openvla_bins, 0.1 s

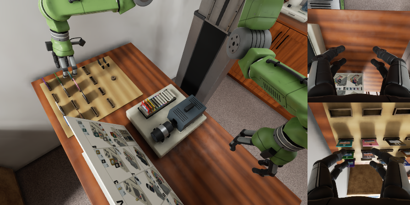R -394 -148 678, -27 66 70, 63 67 -39, 59, tips 19 -37 146, 18 37 146, -18 37 146, -18 -37 146. L 300 168 483, -8 54 84, 62 68 -38, 67, tips 18 41 146, 18 -41 146, -18 -41 146, -18 41 146. Base. Camera 623, 8 -54 -83

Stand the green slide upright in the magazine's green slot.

117 126 133 127 127 128 120 128 128 128 128 128 128 128 128 128 128 128 128 128 128 128 128 128 128 135 128 128 128 128 128 128 128 128 128 128 128 128 128 128 128
